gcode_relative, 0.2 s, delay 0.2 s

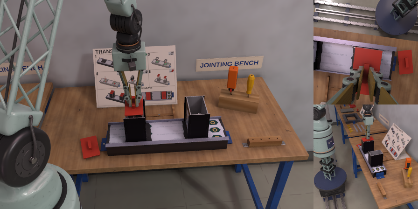R 567 126 241, 0 0 -100, -68 73 0, 12. Base. Camera -130 -600 993, 60 52 -61, 64 -77 -3

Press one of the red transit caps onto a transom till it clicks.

G91 G1 X-0.1 Y-0.1 Z-5.0 A0.0 B0.0 C0.0 S0.0
